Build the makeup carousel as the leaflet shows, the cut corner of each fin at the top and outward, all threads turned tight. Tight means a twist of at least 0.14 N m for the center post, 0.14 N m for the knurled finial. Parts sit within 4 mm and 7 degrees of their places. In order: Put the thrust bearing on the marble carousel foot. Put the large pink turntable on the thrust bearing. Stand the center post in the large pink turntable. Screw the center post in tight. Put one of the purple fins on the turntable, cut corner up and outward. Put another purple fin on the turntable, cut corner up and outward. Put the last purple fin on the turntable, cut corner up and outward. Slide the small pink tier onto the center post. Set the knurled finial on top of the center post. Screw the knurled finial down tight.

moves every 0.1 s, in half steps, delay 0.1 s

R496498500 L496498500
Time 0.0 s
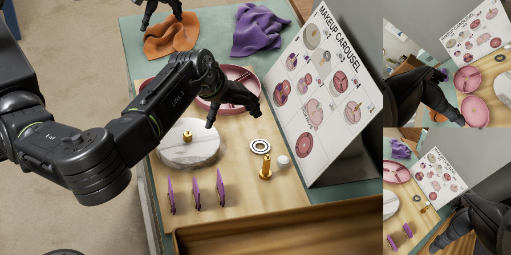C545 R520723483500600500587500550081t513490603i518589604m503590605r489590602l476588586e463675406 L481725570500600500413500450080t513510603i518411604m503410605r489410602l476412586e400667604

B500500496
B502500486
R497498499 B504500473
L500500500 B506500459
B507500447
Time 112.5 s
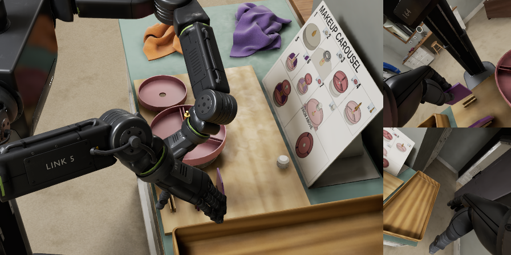C545 R500706410500600500600500493081t513490603i518589604m503590605r489590602l476588586e409657378 L491761488501600500595499531000t512468605i520458605m505456605r492466548l482466543e488693558

L549492595499438503500e477490609
L553502602501432502500e469496612
L553506602500430500500e465500605
L553506602500430500500e459498600
L550506601500432500500e455500593
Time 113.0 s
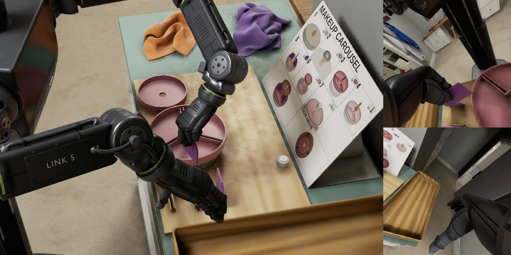C545 R500706411500600500600500493081t513490603i518589604m503590605r489590602l476588586e409657378 L501760507500600500572500569000t512468605i520458605m505456605r492466548l482466543e481692582

L550506596501434502500e455500581
L545510590500440500500e458498567
L535520566502456499500e474506541
L520528539502474499500t504482493r500499499l500499499e485512521
L508524516e498512504
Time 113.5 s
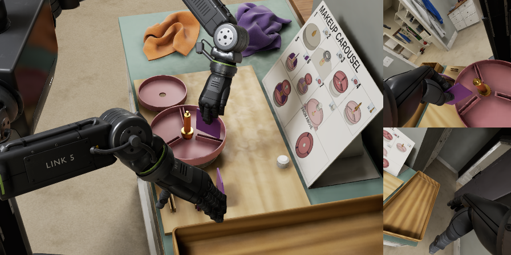C545 R500705411500600500600500493081t513490603i518589604m503590605r489590602l476588586e409657378 L511764526500600500535500594000t512468605i520458605m505456605r492466548l482466543e474692595

L500514504500496500500
hold
Lr500499500
hold
hold
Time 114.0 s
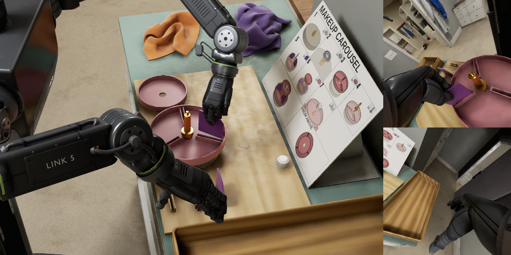C545 R500706411500600500600500493081t513490603i518589604m503590605r489590602l476588586e409657378 L512766527499600500533500594000t512468605i520458605m505456605r492464547l482465542e474693595

hold
hold
L497498499
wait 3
L497498499499492498500
L497498499499486498500
L496500498498482497500
L494500499498482497500
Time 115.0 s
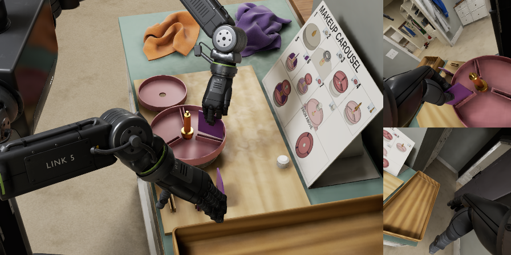C545 R500706411500600500600500493081t513490603i518589604m503590605r489590602l476588586e409657378 L512766526500600500528500596000t512468605i520458605m505456605r492464547l482465542e473693597

hold
L498498501499494498500
L498498501
L498498501500498500500
hold
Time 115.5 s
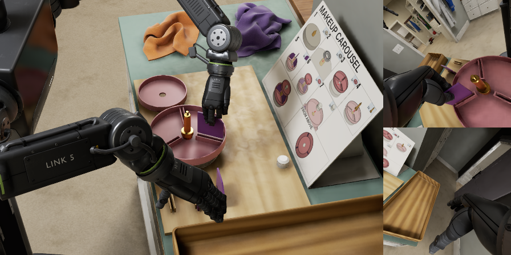C545 R500706411500600500600500493081t513490603i518589604m503590605r489590602l476588586e409657378 L511766526502600499521501598000t512468605i520458605m505456605r492464547l482465542e472693598

hold
L498506501
L498512501503500501500
L498520501
L497524502t505481493i498506498m500505498
L497524502
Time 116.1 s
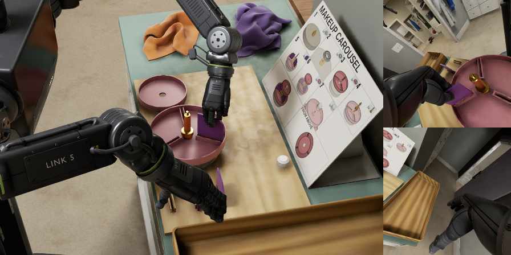C545 R500706411500600500600500493081t513490603i518589604m503590605r489590602l476588586e409657378 L512769526501600500521500598000t512468605i520458606m505456605r492464547l482465542e472694597

L497520502
L498512501
L498506501i498509497
hold
hold
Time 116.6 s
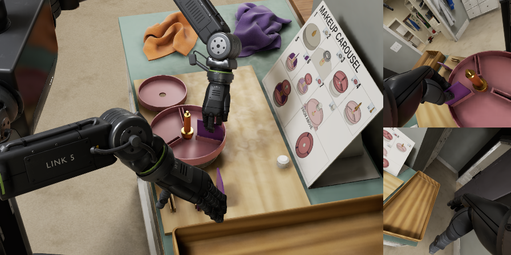C545 R500706411500600500600500493081t513490603i518589604m503590605r489590602l476588586e409657378 L511772526501600500521499598000t513467605i520457606m505455606r492464547l482465542e473696597

hold
Lt502491497i499504499m500503499
Lt499500500i500499500m500501500
Lt500501500m500499500
Lt500501500i500498501m500498500
Lt501501500i500496501m500497500
Lt501502500m500497500
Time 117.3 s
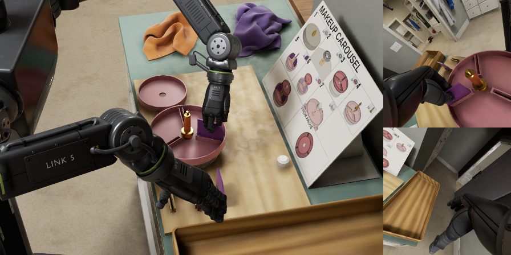C545 R500706411500600500600500493081t513490603i518589604m503590605r489590602l476588586e409657378 L511772526501600500521499598003t512470605i520455606m505453606r492464547l482465542e473696597

Lt501507499i499489500m500493499r500500502l500501503
Lt500505499i500490500r500501503
Li500494499r500502504l501501505
Lr500501505l500501503
L498494501
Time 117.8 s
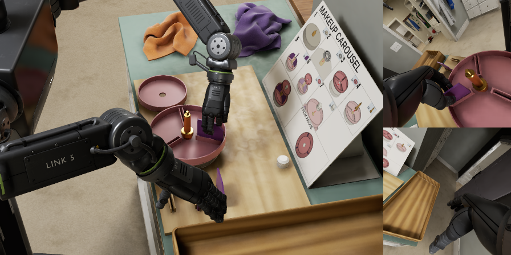C545 R500706411500600500600500493081t513490603i518589604m503590605r489590602l476588586e409657378 L511772526501600500521499598017t513475604i519446606m505446605r492466552l482467547e473696597

L498484501l500500501e502488499
Re504504500 L498468501r500500502l500500501e498480501
L498448501e494470506
L495440489500510500500t500501500i501499499m500499500l500500501e501472497
L489446464500530500500l501500502e519484474
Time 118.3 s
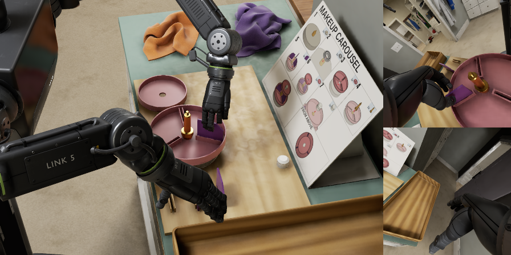C545 R500706411500600500600500493081t513490603i518589604m503590605r489590602l476588586e409658378 L512766526501600500521499598017t513475604i519446606m505446605r492466555l482467548e472691597

L484468434501554502500e543496437
L479498407501578502500e565520397
L476520387499594503500e572530364
L472536378498602501500e565544342
L469540377498602501500e553544326
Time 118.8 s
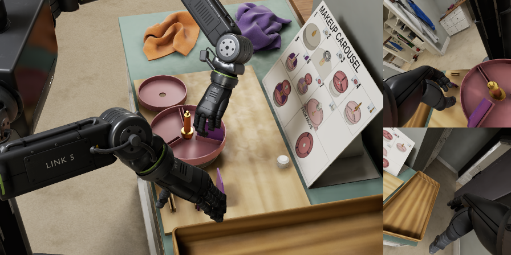C545 R500706411500600500600500493081t513490603i518589604m503590605r489590602l476588586e409658378 L508764507500600500572500570019t513476604i520445605m505445605r492466555l482467550e484694576

L471540383500598500500e534542322
L474538403500582500500e516528338
L481542436500556500500e504522376
L488536467499530498500e499516427
hold
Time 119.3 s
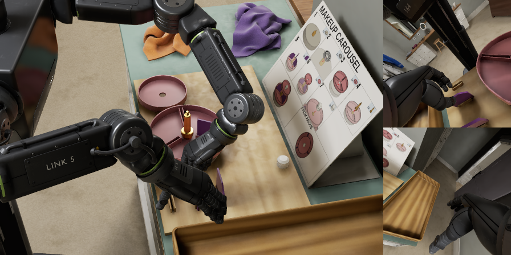C545 R500706410500600500600500493081t513490603i518589604m503590605r489590602l476588586e409658378 L503772488499600500597501523019t513476604i520445605m505445605r492466555l482467550e488701545

hold
hold
hold
L498500501
L498506501
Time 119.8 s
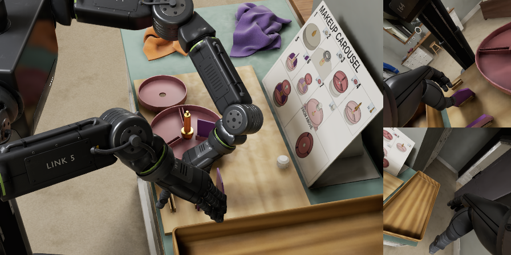C545 R500706411500600500600500493081t513490603i518589604m503590605r489590602l476588586e409658378 L503774487500600500598500521019t513476604i520445605m505445605r492466555l482467550e488701544

L497518502502500499500
L495528503
L495536503
L497534502
L497528502
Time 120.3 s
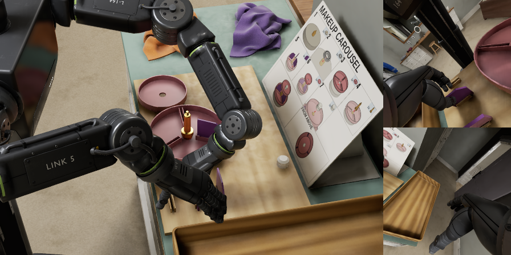C545 R500706411500600500600500493081t513490603i518589604m503590605r489590602l476588586e409658378 L503779487500600501598500521019t513476604i520445605m505445605r492466555l482467550e487705543

L498520501t500496500i500504500m500505500
hold
Lt500496500m500505500
Lt500496500i500504500m500505500
Li500504500m500505500
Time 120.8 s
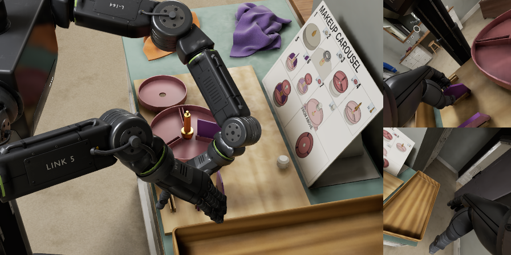C545 R500706411500600500600500493081t513490603i518589604m503590605r489590602l476588586e409658378 L503783487500600501598500521009t513472604i520449605m505451605r492466555l482467550e487707542

Lt500497500i500504500m500505500
Lt500496500i499504500m500505500
Li499504500m500504500
Lt500501500i500504500m500500499
Lt500499500i500504500m500502499
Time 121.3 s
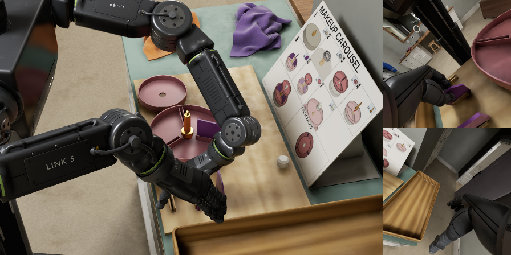C545 R500706411500600500600500493081t513490603i518589604m503590605r489590602l476588586e409658378 L503782487500600501598500521002t513469605i520455605m506455606r492466555l482467550e487707542

Lt500493498i500501499m499504498l500500499
Lt501486495i499503498m499507497r500500498l500500498
Lt502483493i498504497m499508496
Lt502485494r500500497l500500498
L498498504i498506498l501500498
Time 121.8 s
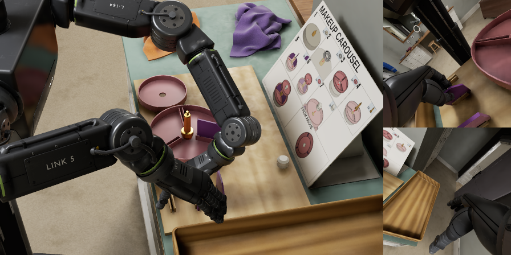C545 R500706411500600500600500493081t513490603i518589604m503590605r489590602l476588586e409658378 L503783487500600501598500521000t513468604i520455605m505456605r492466553l482467548e487707542

Li499506498m499509496r500500498
Lr500500498l500500498
hold
Lr500500498l500500498
hold
L498496504r500500498l500499498
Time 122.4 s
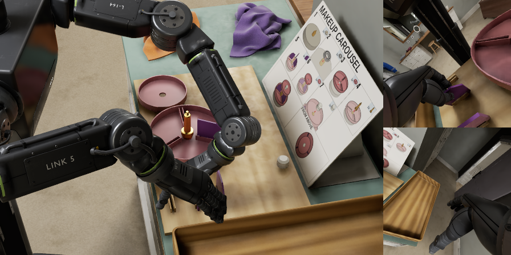C545 R500706411500600500600500493081t513490603i518589604m503590605r489590602l476588586e409658378 L503783487500600501598500521000t513468604i520456605m504456606r492466550l482467545e487707542

L498480504
L497460502e505470504
L497436502t501486495m500509495r499499499l500499499e507454507
L498418504e506440513
L497408507e506436517
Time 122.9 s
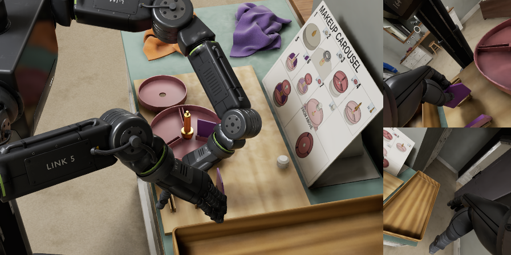C545 R500706411500600500600500493081t513490603i518589604m503590605r489590602l476588586e409658378 L503773487500600501598499521000t513468604i520455605m504457605r492466548l482465543e488700545

L496408517e501428521
L493416538r500499499e497428540
L488426562e495436560
L484436586e491446582
L483446603e484452593
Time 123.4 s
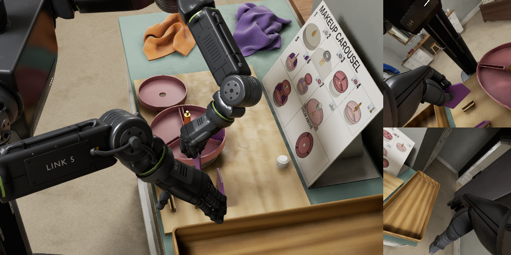C545 R500706411500600500600500493081t513490603i518589604m503590605r489590602l476588586e409658378 L501756496501600500598499521000t513468604i520455605m503457605r491465547l482465543e488685556

L482454613e475454599
L479460616e469452593
L479466616e465454586
L478472618e460456582
L479482620501498502500e457462577
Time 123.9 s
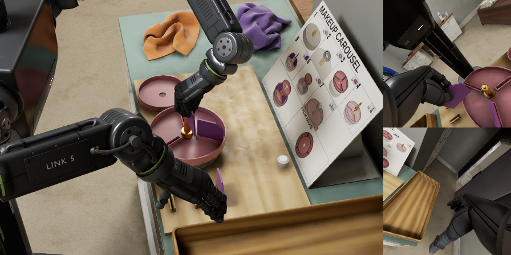C545 R500706411500600500600500493081t513490603i518589604m503590605r489590602l476588586e409658378 L498747520501600500598499521000t513468604i520455605m503457605r491465547l482465543e481674576

L479492620e455468574
L480518614e461488565
L482544602e472512556
L486572578t500486495r500499500e489532535
L490588551e505544516
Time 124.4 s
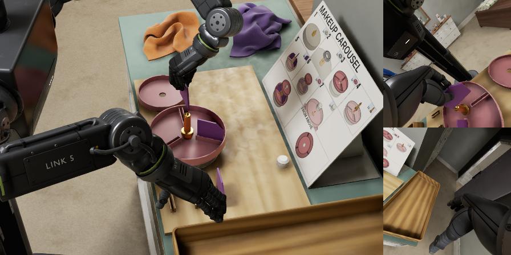C545 R500706411500600500600500493081t513490603i518589604m503590605r489590602l476588586e409658378 L494752543500600500598500522000t513468604i520455605m503457605r491464547l482465543e473672591

L494582528e515542498
L497566514
L497540507
hold
hold
